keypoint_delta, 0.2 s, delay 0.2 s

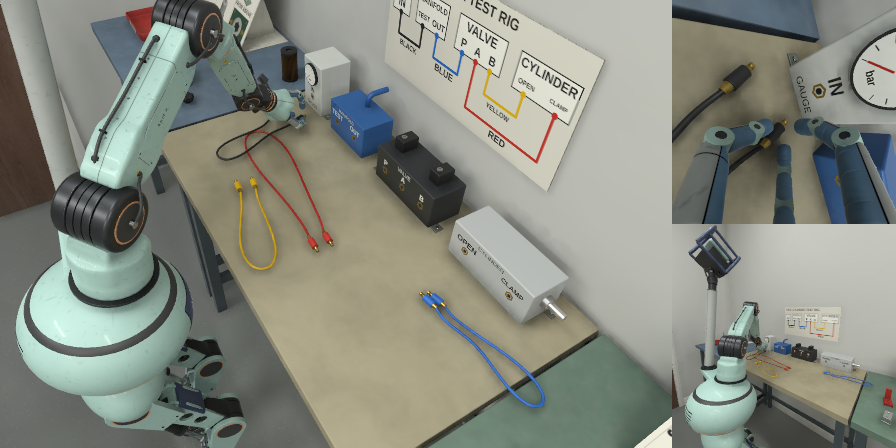R -90 894 1283, 48 65 59, 88 -37 -30, 29, tips 0 -23 147, 19 11 146, -19 11 147. Base. Camera 924, 2 73 68, 100 -2 0

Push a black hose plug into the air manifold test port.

R500515500506498498494503503t500504499i497498500m504497499 B500500500
